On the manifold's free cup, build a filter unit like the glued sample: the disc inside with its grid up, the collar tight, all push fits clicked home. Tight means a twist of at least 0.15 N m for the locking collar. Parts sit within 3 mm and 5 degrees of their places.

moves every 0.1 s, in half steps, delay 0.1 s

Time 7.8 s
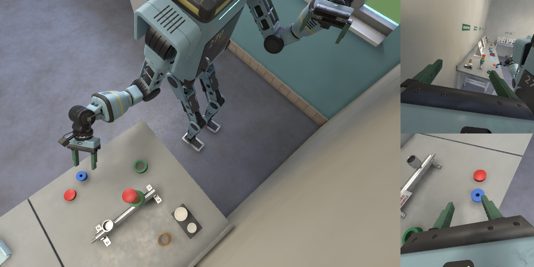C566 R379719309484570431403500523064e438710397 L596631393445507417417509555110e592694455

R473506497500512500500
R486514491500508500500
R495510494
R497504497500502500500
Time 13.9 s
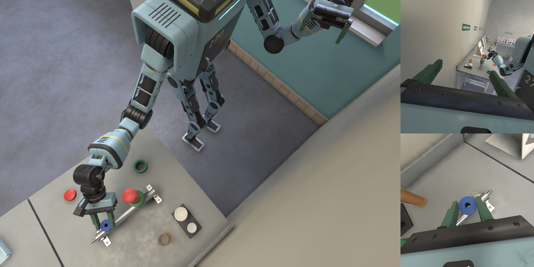C566 R414718251510570429401500486040e434702358 L596631393445506417417509555110e592694455

hold
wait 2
R499512499
R500518497503500500500
R499524496
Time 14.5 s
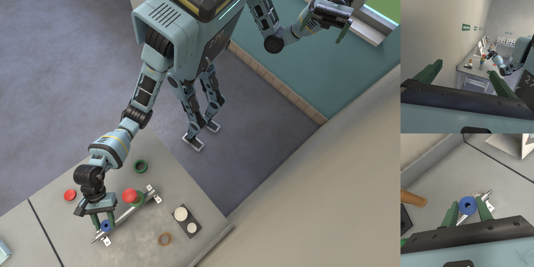C566 R414718250510570429401500486041e434702358 L596631393445506417417509555110e592694455

R500532494506500500500
R500540494
R499544493
R499546493
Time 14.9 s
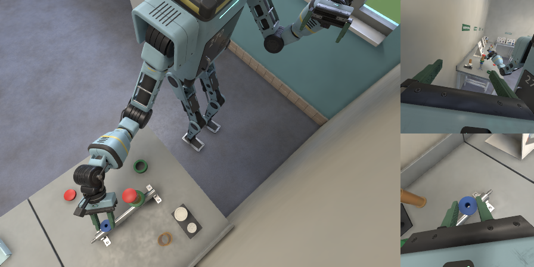C566 R414718250510570429401500486040e434702357 L597631394445506417417509555110e592694455

R499544493508500500500
R499534496507500499500e510504496
R500522497504500499500
R500510500503500500500
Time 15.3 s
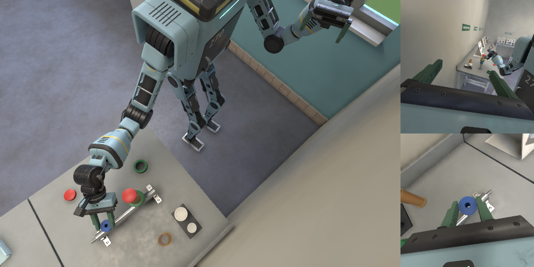C566 R414718250510570429401500486040e435702357 L596631394445506417417509555110e592695455

R499498501501500499500
R499496501
hold
hold
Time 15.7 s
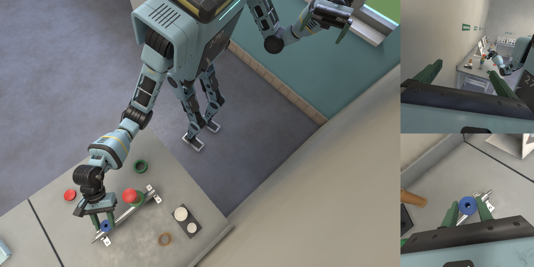C566 R414718250510570430401501486040e435702357 L596631393445507417417509555110e593694455

hold
hold
hold
R500498500
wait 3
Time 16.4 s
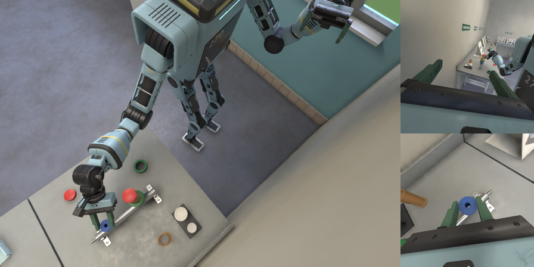C566 R414718250510570429401501486040e435702357 L596631393445507417417509555110e593694455

R500510500501500501500
R500522497
R500528497503500500500
R500538494506500500500
R499546493508500500500
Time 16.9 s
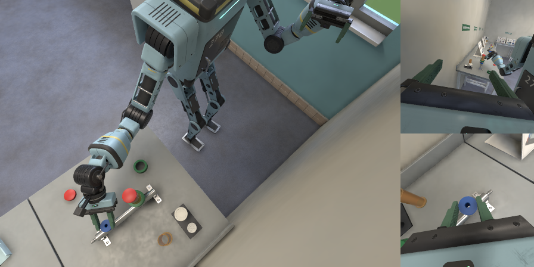C566 R414718250510570429401500486040e435702357 L596631394445506417417509555110e593694455

R500552492
hold
R500550492
R500540494
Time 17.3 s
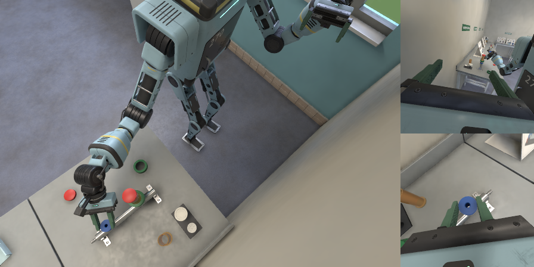C566 R414718250509570429401499486040e434702357 L597631394445506417417509555110e592695455

R500526497506500500500
R500512500504500499500e507502499
R499500501501500499500
R500498500
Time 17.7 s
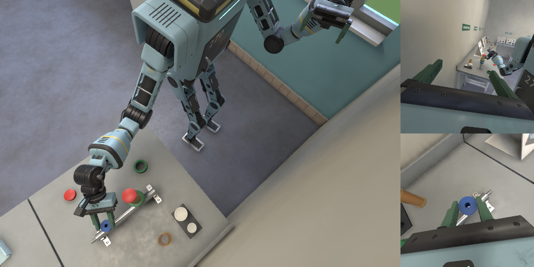C566 R414718250510570429401500486040e435702357 L596631393445506417417509555110e592694455

hold
hold
hold
hold
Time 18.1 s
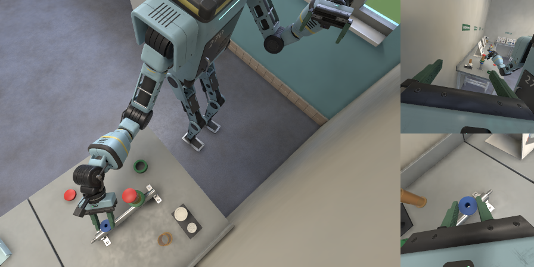C566 R414718250510570430401500486040e435702357 L596630393445507417417509555110e592694455

R499498501
hold
R499498501
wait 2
R500494500
R500486500
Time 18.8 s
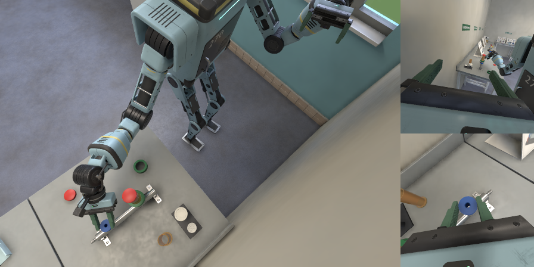C566 R414718250510570429401500486040e435702357 L596631393445507417417509555110e592694455

R499480501
R499480501
R500484500
hold
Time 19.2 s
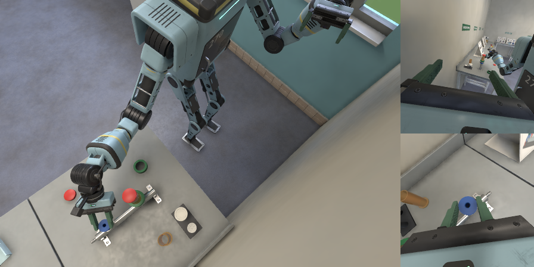C566 R414714250510570430401500486040e434701357 L596631393445507417417509556110e592694455

R500506500
R500516500
R500520500
R500520500
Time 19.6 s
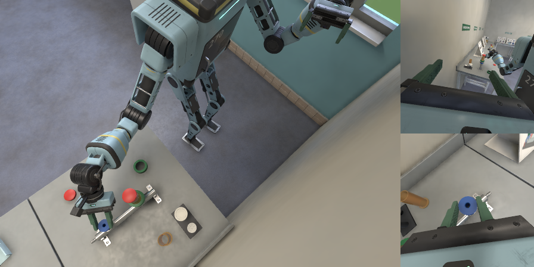C566 R414715250510570429401500486040e434702357 L596631393445507417417509555110e592694455

R500518500
R500514500
R500514500
R500516497503500500500
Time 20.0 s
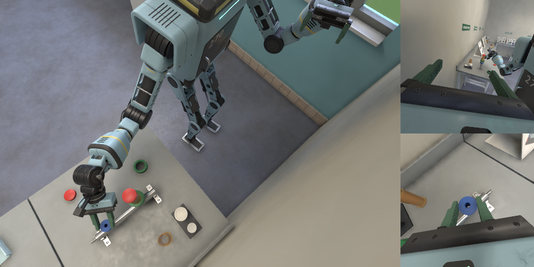C566 R414718250510570429401500486040e434702358 L596631393445507417417509555110e592694455

R500524497
R500532494506500500500
R500540494e512504495
R500544494
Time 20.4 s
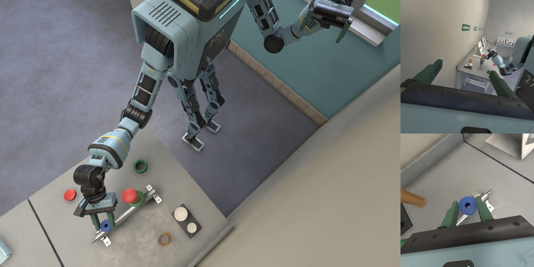C566 R414718250509570430401499486040e435702357 L596631394445506417417509555110e592694455

R499546493
R500544494
R500534494
R500522497504500499500
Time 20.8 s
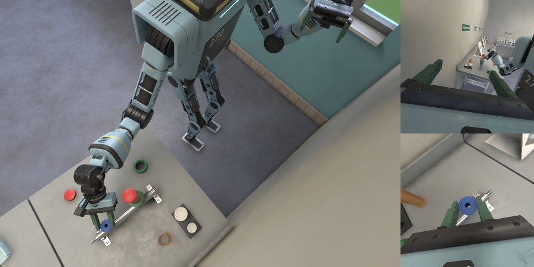C566 R414718250509570429401499486040e435702357 L597631394445506417417509555110e592694455

R500512500
R499502501501500499500
R500500503
hold
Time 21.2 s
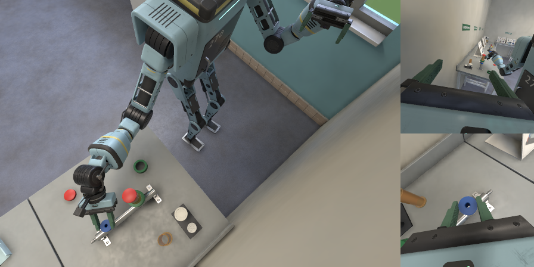C566 R414718250510570429401500486040e435702358 L596631393445507417417509555110e592694455

hold
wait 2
R499508499
R500516497503500500500
R500524497
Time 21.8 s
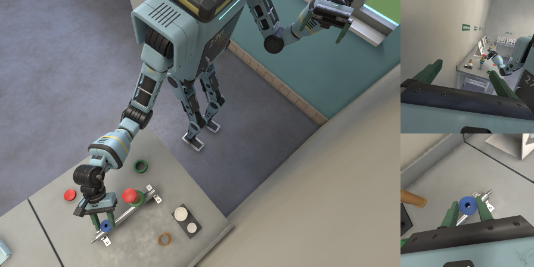C566 R414718250510570429401500486040e435702358 L596630393445506417417509555110e592694455

R500532494506500500500
R500538494
R499542493
R499544493507500499500
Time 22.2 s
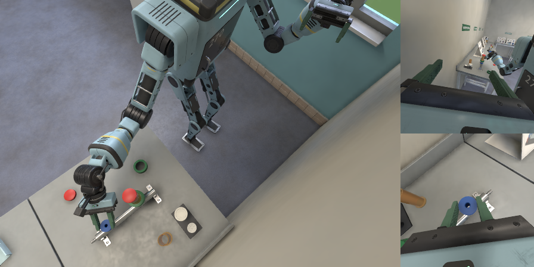C566 R414718250510570429401499486040e434702357 L597631394445506417417509555110e592694455

hold
hold
R500534494
R500522497506500500500
R499514499503500500500
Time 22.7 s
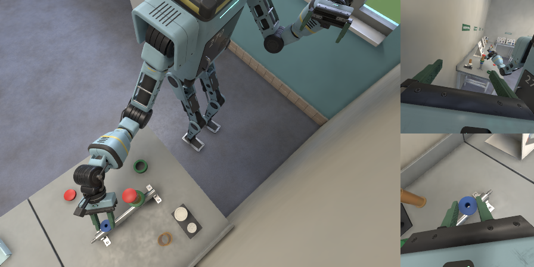C566 R414718250510570429401499486040e434702358 L596631394445506417417509555110e592694455

R500508500501500499500e507504499
R500504500
R500500500
R500498500
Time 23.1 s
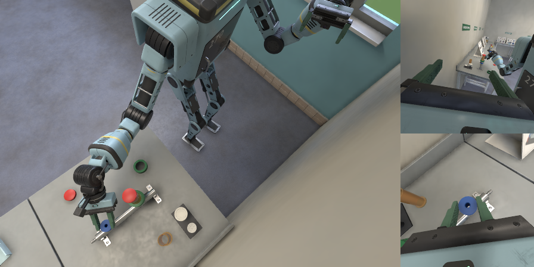C566 R414718250510570430401500486040e435702357 L596631393445507417417509555110e593694455

R500498500500500500500
hold
hold
hold
R499492501
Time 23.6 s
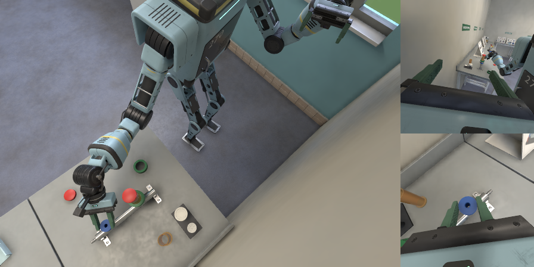C566 R414718250510570430401500486040e435702357 L596630393445507417417509555110e593694455

R499484501
R500472500
R500466500
R500464500
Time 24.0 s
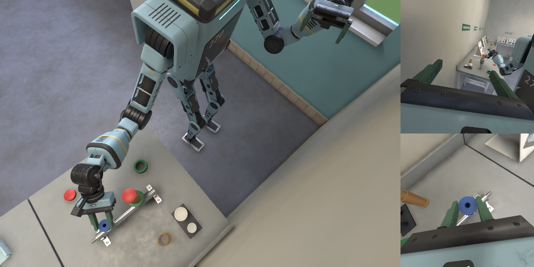C566 R414714250510570429401500486040e434702357 L596630393445507417417509555110e593694455

R500470500
R500478500
R500486500
R500498500
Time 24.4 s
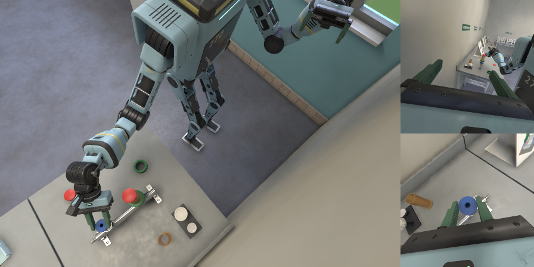C566 R414708250510570430401500486040e432700355 L596631393445507417417509555110e593694455

R500508500
R500518500e511506503
R500522500
R500524500
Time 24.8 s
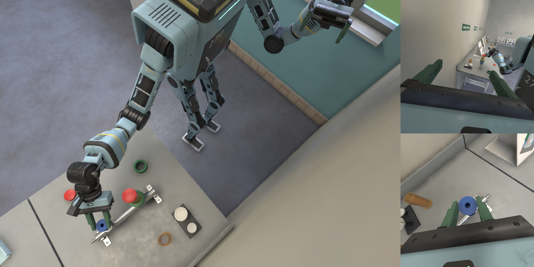C566 R414711250510570429401500486040e433700356 L596630393445507417417509555110e592694455

R499524501
R499522501
R500520500
R500518500
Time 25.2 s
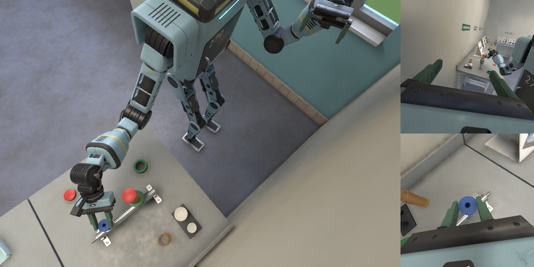C566 R414715250510570429401500486040e434701357 L596631393445507417417509555110e592694455

R500516500
R500514500
R500510500
R499506501
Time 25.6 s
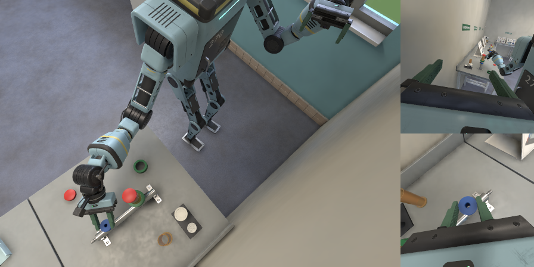C566 R414718250510570429401500486040e434702358 L596631393445507417417509555110e592694455

hold
R499502501
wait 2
R499510499
R500518497503500500500
R499528496
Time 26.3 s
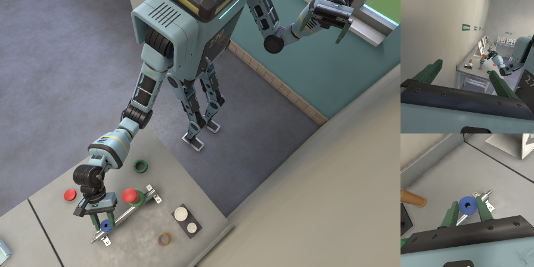C566 R414718250510570429401500486040e434702358 L596631394445506417417509555110e592694455

R500536494506502500500
R499544493
R499548493508500500500
R499550493
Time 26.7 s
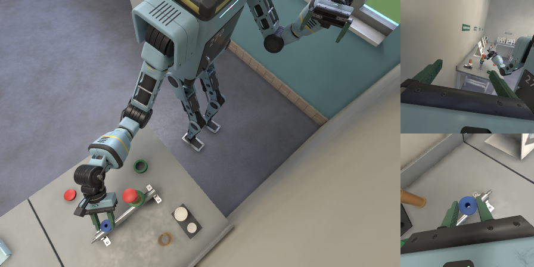C566 R414718250509570429401499486040e434702357 L597631394445506417417509555110e592694456

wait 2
R499548493
R500538494507500499500e510504496
R499526496504500499500
R499516499
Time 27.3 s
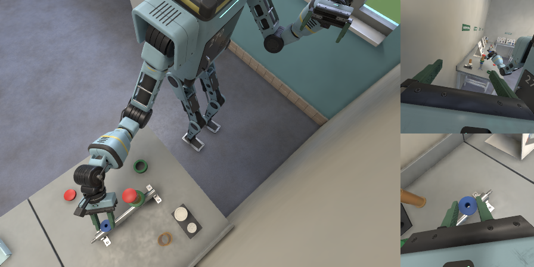C566 R414718250509570429401499486040e434702357 L597631394445506417417509555110e592694455

R500508500501500499500
R500502500
R500500500
hold
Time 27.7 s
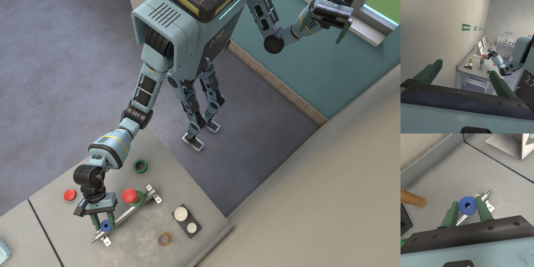C566 R414718250510570429401500486040e435702358 L596631393445507417417509555110e593694455

R499498501
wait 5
R499498501
hold
hold
hold
R499498501
R499496501
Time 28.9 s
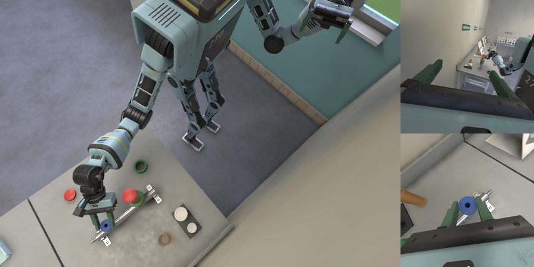C566 R414718250510570430401501486040e434702358 L596631393445507417417509555110e592694455

hold
hold
hold
R499492501
R499484501
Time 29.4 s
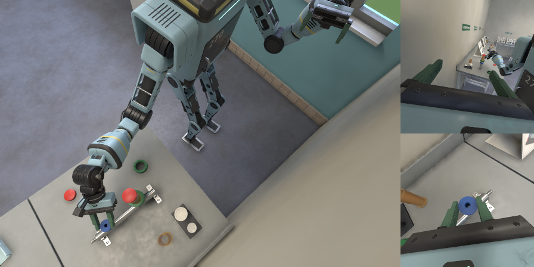C566 R414717250510570430401501486040e434702358 L596631393445507417417509555110e592694455

R499472501
R500466500
R500468500e500496492
R500476500
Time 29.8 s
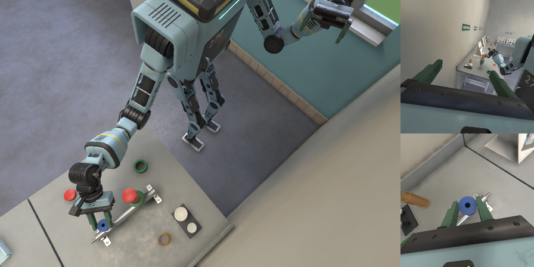C566 R413711251510570430401500486040e433701356 L596631393445507417417509556110e592694455

R501484499
hold
R501502501
R501510501
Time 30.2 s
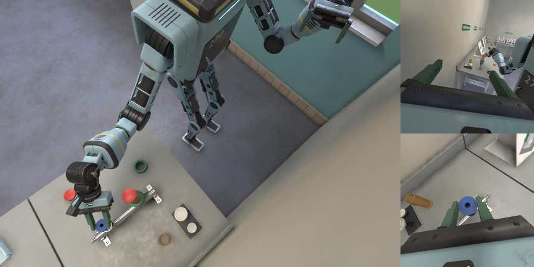C566 R414709250510570430401500486040e433700355 L596631393445507417417509555110e593694455

R500516500
R500522500
R500522500
R499522501
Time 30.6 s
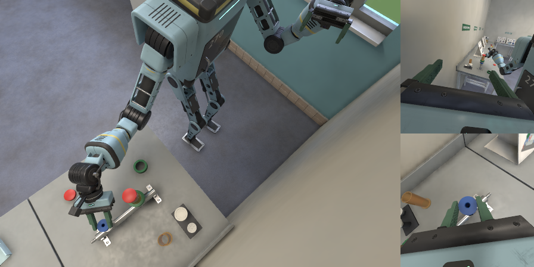C566 R414713250510570430401500486040e434701357 L596631393445507417417509555110e593694455

R499520501
R500516500
R500514500
R500512500
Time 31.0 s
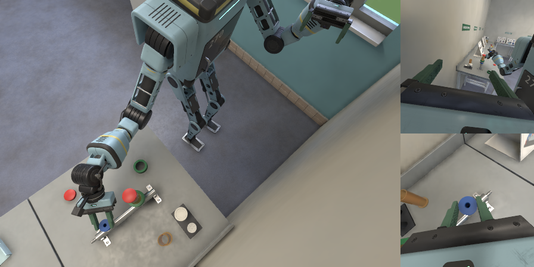C566 R414717251510570429401500486040e434702357 L596631393445507417417509555110e593694455

R500508500
R500506500
hold
hold
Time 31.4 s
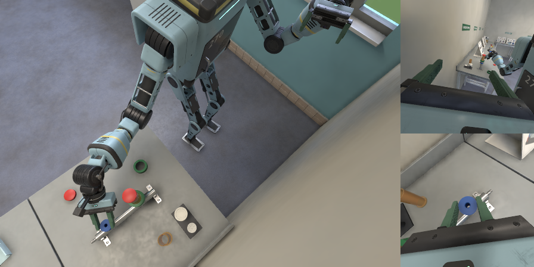C566 R414718250510570430401500486040e434702358 L596631393445507417417509555110e593694455

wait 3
R499500501
R499502501500500500510
R499502501500500500509
hold
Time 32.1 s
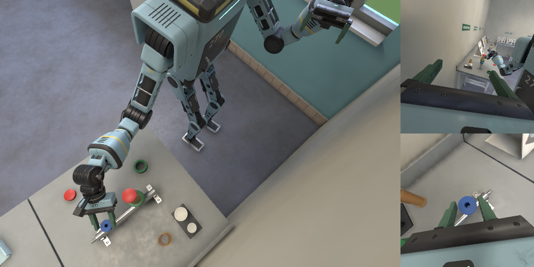C566 R414718251510570430401500486049e434702358 L596631393445507417417509556110e593694455

hold
hold
R500498500
R500494500
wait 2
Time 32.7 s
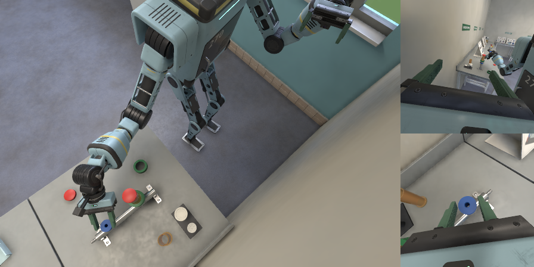C566 R414718251510570430401500486049e434702358 L596631393445507417417509555110e593694455

R500500500500500500460
R500500500500500500460
R500500500500500500460
R499500499500500500490
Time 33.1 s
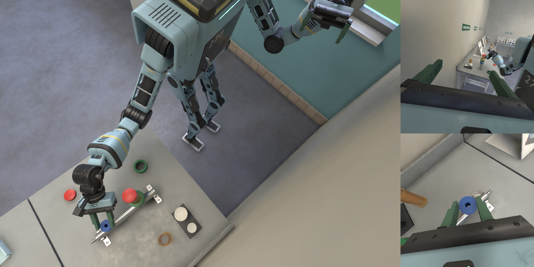C566 R414718251510570430401500486040e434702358 L596631393445507417417509555110e593694455

R499500499500500500490
R500500500500500500490
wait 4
R500510497501502501500
R499518496
R500526494504502502500
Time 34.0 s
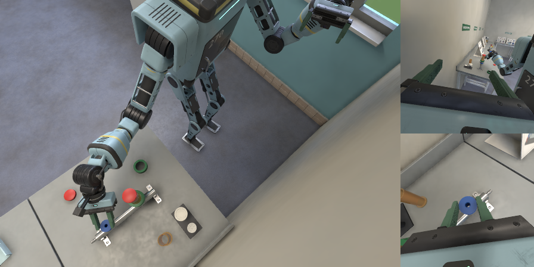C566 R414718251509570430401500487040e434702358 L596631393445506417417509555110e592694455

R499536493e510502493
R500542492506500500500
R499548490508500500500
R499550490508500500500
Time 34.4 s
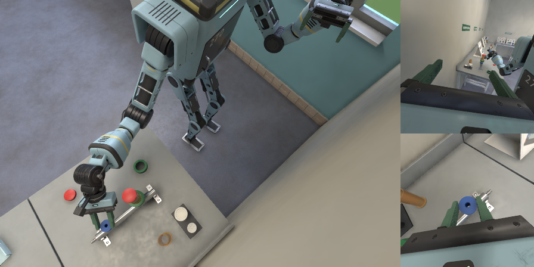C566 R414718251509570429401499487040e435702357 L597631394445506417417509555110e592694456

R499548490
R499538493506500500500
R499526496504500499500
R499516496503500500500
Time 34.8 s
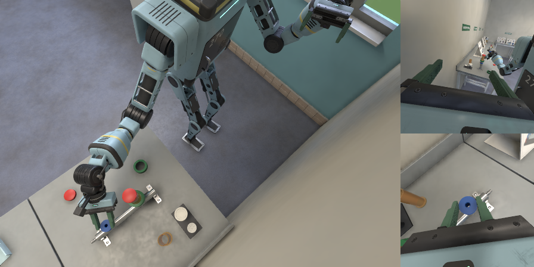C566 R414718251509570429401500487040e435702357 L597631394445506417417509555110e592694455

R500508497
R499504499500500500500
R499500499
hold
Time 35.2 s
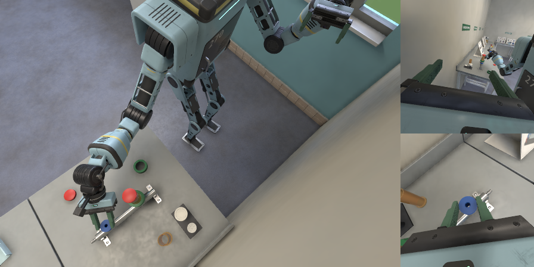C566 R414718251509570430401500487040e434702358 L596631393445507417417509555110e592694455

hold
hold
hold
hold
R499498499
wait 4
R500498500500500500523
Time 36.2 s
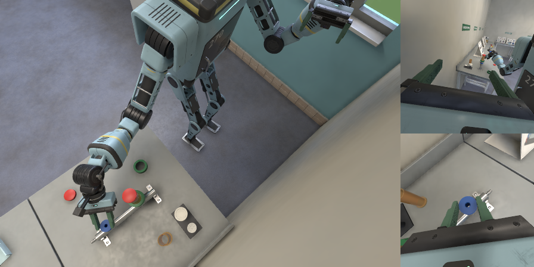C566 R414717251509571430401500487040e434702358 L596631393445507417417509555110e592694455

hold
hold
R500502500
hold
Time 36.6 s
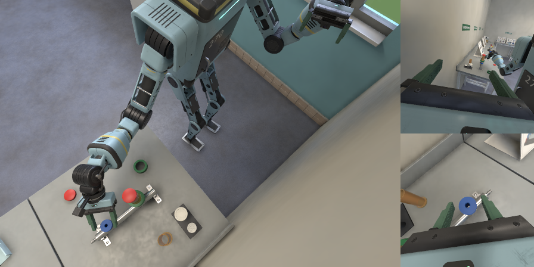C566 R414717251509570430401500487063e434702358 L596631393445507417417509555110e592694455

hold
R500500500
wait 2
R500476506
R501450510500498500500e493494495
R504422513499494501500e486488488
